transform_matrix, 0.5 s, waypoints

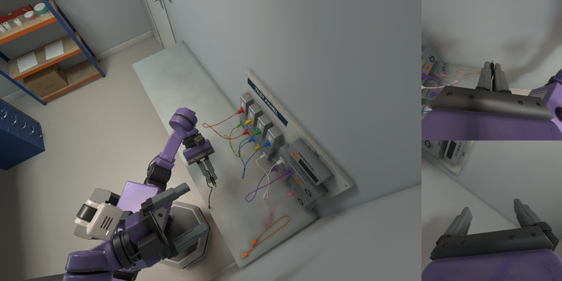R 406 62 784, 71 69 -16, -43 60 68, 94. L 384 201 546, 56 -66 -50, -76 -65 0, 10. Base. Camera 510 17 1235, -21 41 -89, 97 23 -12
right matrix: -0.561 -0.431 0.706 0.406 0.408 0.598 0.690 0.062 -0.720 0.676 -0.160 0.784; gripper: 0.094
left matrix: 0.326 -0.761 0.561 0.384 -0.383 -0.649 -0.658 0.201 0.865 0.000 -0.502 0.546; gripper: 0.010
base: 0.000 0.000 0.000

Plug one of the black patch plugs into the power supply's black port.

right matrix: -0.562 -0.431 0.706 0.406 0.408 0.598 0.690 0.062 -0.720 0.675 -0.160 0.784
left matrix: 0.339 -0.737 0.584 0.405 -0.370 -0.676 -0.638 0.231 0.865 0.000 -0.502 0.583; gripper: 0.000
